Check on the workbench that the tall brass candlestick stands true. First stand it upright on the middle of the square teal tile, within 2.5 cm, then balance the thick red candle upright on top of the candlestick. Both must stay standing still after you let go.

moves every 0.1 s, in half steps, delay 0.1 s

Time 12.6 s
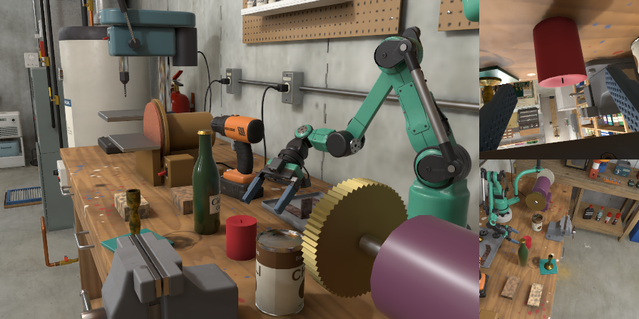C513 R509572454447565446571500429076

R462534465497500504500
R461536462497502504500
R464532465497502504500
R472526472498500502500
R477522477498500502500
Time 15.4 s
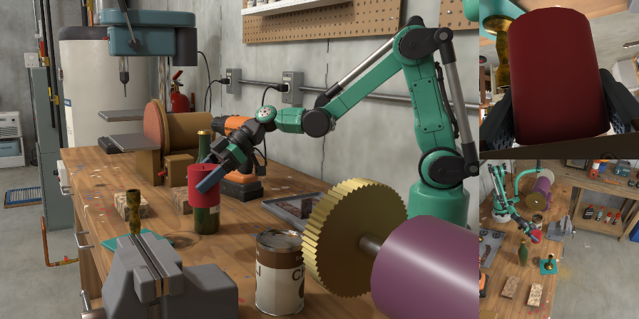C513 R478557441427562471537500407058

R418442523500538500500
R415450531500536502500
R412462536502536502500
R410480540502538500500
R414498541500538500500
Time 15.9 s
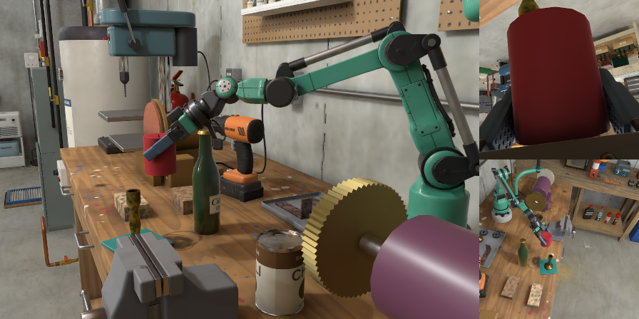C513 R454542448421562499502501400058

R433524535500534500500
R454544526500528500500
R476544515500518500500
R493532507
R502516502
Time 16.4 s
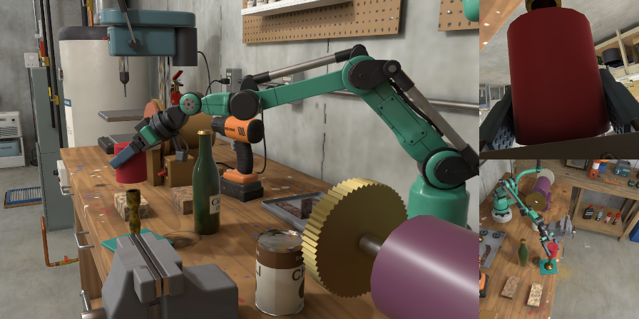C513 R441549455423561517478500402058

hold
R500500500
hold
R500500500
R500506500
R500512500
R500516500
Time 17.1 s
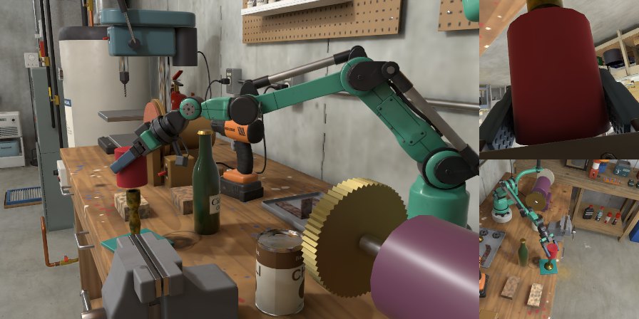C513 R441551455423562518478500402058

R502516500
R500512500
R500508500
R500504500
hold
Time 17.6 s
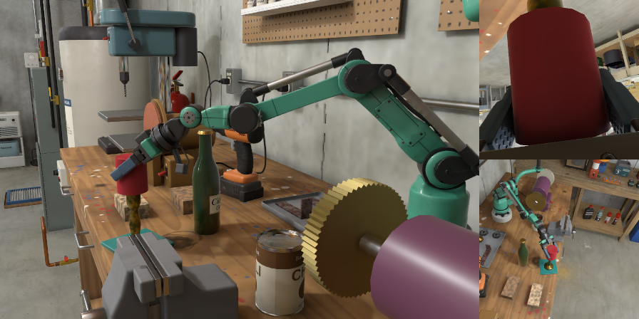C513 R441554455423562518478500402058

hold
R500504500500502500518
hold
hold
hold
hold
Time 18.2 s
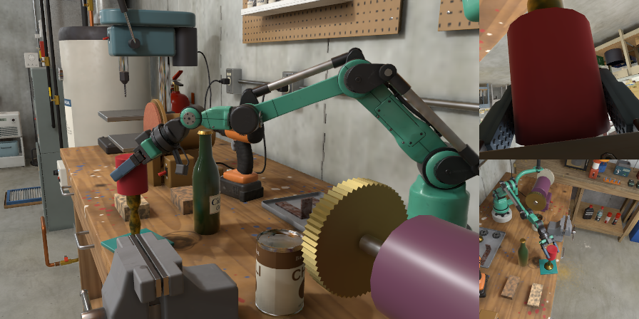C513 R441555455423561518477501403071

hold
R506496499
R517490496
R538480491
R558468486
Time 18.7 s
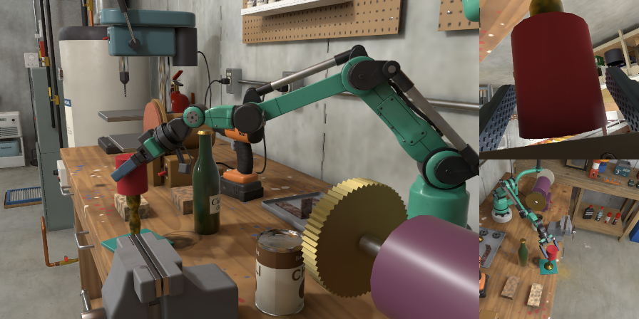C513 R444554454423561518477500403076

R575460482
R583456481
R571462484
R550472489
R527484494
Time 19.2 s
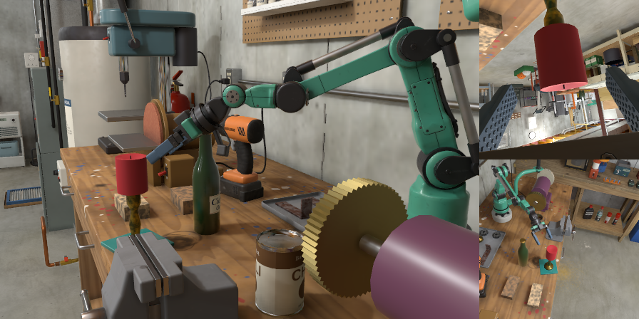C513 R461544450423561518477500403076

R510494497
hold
hold
hold
R500500500
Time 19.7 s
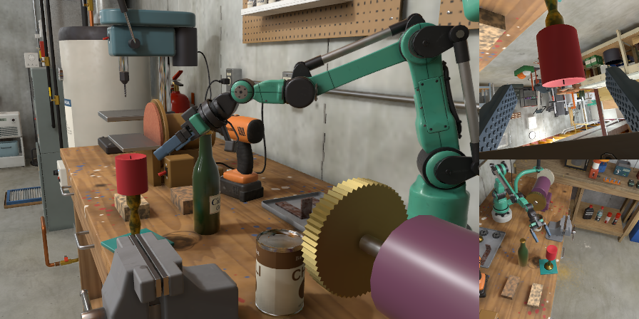C513 R464542450423561518477500403076

hold
hold
hold
hold
hold
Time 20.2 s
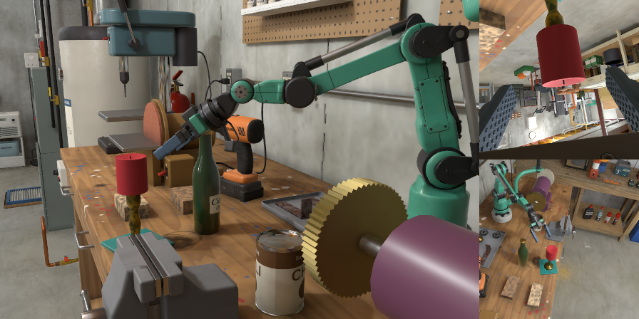C513 R464542450423561518477500403076

done
